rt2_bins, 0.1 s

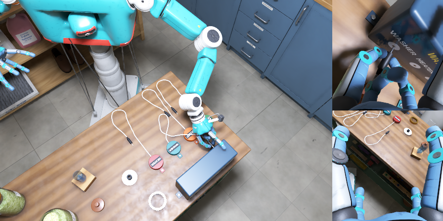R 387 -142 328, 24 81 -54, 78 -49 -39, 126, tips 0 -73 123, 72 0 123, 0 72 123, -72 0 123. L 520 587 57, 54 48 -69, 49 49 72, 66, tips 0 97 106, 10 0 125, 0 17 79, -10 0 125. Base. Camera 885 437 1086, -44 -4 -90, -8 100 -1

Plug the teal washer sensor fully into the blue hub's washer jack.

0 128 128 128 128 128 128 0 128 128 128 128 128 128 128 128 128 128 128 128 129 129 128 128 128 128 121 128 128 128 128 128 128 128 128 128 128 128 128 128 128 128
